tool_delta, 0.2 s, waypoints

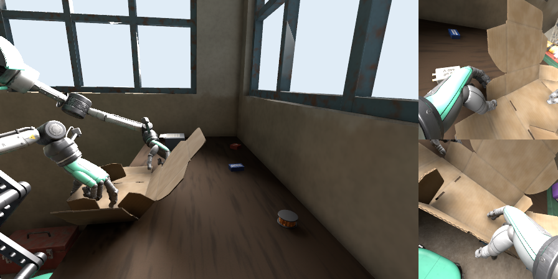R -339 332 540, -19 98 4, 97 18 13, 91, tips 16 -4 124, 24 102 126, 6 101 125, -10 40 66, -22 39 60. L -210 328 781, -12 61 -79, -99 -11 7, 40, tips 15 -19 124, 24 -74 125, 6 -74 125, -10 -40 66, -22 -39 60. Base. Camera 360, 0 25 97, 100 -2 0

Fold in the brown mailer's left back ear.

R498502512503500500505t500500500m500518497r500500499l500500500 L503502502500500500501t500500500i500500500m500500500r500500500l500500499 B500500500
